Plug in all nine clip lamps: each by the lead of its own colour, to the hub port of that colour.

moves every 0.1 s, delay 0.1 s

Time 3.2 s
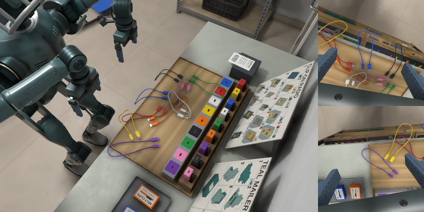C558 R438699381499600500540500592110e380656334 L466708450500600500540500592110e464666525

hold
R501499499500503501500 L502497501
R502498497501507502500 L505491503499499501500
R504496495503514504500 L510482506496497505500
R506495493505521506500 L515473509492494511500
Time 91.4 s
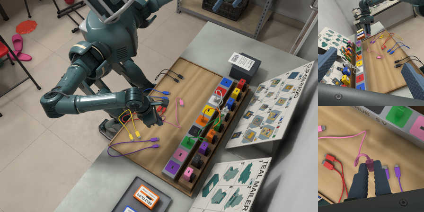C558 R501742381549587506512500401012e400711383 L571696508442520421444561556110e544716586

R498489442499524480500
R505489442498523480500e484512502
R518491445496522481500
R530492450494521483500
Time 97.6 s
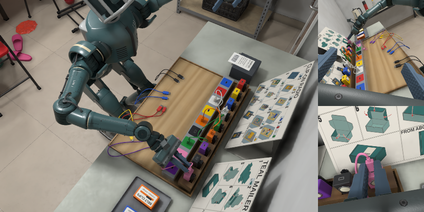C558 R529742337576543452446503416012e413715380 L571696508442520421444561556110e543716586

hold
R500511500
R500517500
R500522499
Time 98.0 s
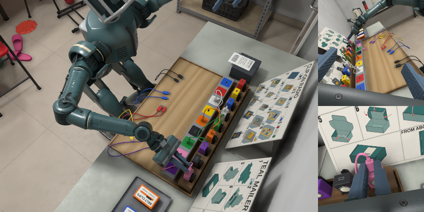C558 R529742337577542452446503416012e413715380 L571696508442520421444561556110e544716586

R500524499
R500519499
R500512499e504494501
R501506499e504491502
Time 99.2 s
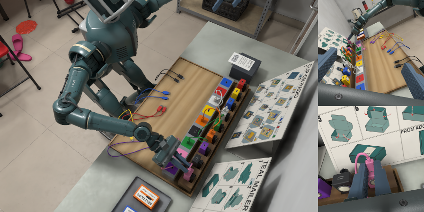C558 R529743337577542452446503416012e413715380 L571696508442520421444561556110e543716586

R500527500
R501528499
R501518499
R501509499
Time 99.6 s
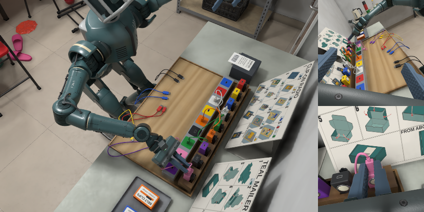C558 R528744337578540452446503416012e412717380 L571696508442520421444561556110e543716586

R501503499
R501500500
R500499500
R500499500
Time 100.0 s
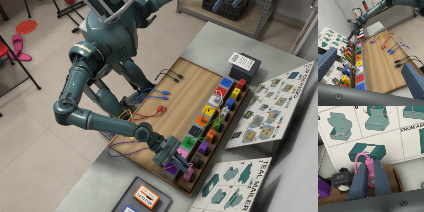C558 R529744337576544453446503416012e413715380 L571696508442520421444561556110e543716586

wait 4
R500499500
hold
hold
hold
R500499499500500500513
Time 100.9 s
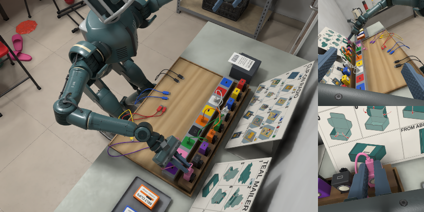C558 R529744337576544453446503416012e413715380 L571696508442520421444561556110e543716586

hold
R500500500
hold
R496499503
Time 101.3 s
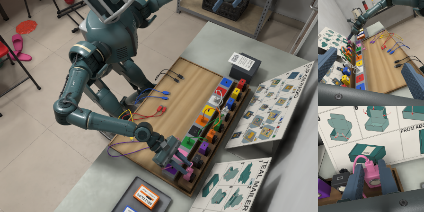C558 R529743336576544453446503416024e413715380 L571696508442520421444561556110e543716586

R489496507
R478491515e475501502
R467485523e463505504
R467485527502495504500e464509505
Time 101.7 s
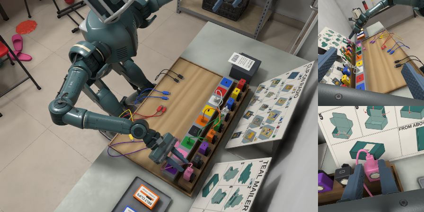C558 R521740341576544453446503416025e402716381 L571696508442520421444561556110e544716586

R477492527505486510500e477506504
R488497526507480515500e493498502
R494499524507476518500e507491500
R498500523506474520500e519489498
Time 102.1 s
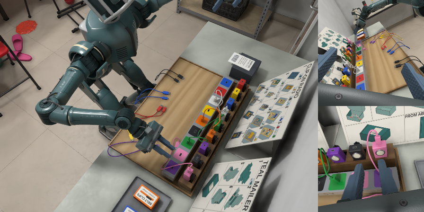C558 R512737353576560473465502406025e398716382 L571696508442520421444561556110e543716586

R500500521505475520500e527486498
R500502520503475520500e532484499
R500501519500475520500e535483501
R500502517498475520500e538483503
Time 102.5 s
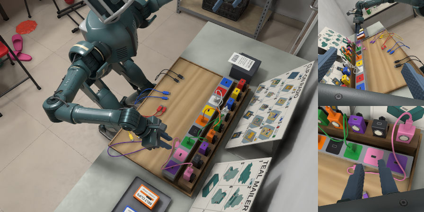C558 R511737362558581503503502400025e411709382 L571696508442520421444561556110e543716586

R501502514496475520500e540483506
R501502513494475519500
R501502512493475519500
R502502510491476518500
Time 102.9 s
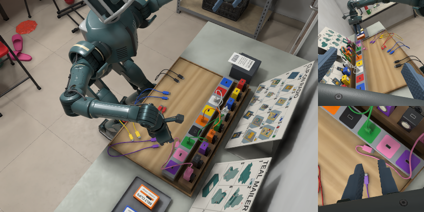C558 R512738368528595513541501409025e429703385 L571696508442520421444561556110e543716586

R502502510489476517500e533485515
R502502509488476516500
R503502509486475514500
R505505508485475513500
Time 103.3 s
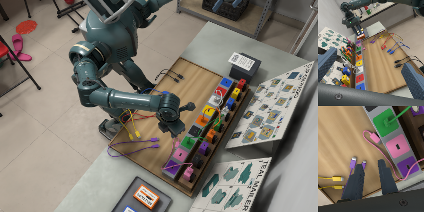C558 R512738372503600504568501427025e440698390 L571696508442520421444561556110e543716586

R506506508484476511500
R505510507483477510500
R505517505484478508500
R505525503488483505500
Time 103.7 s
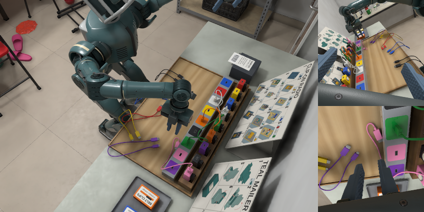C558 R515742376488596473592500461025e446695395 L571696508442520421444561556110e543716586

R503532502494492502500
R501531501
R500522500
R500512500
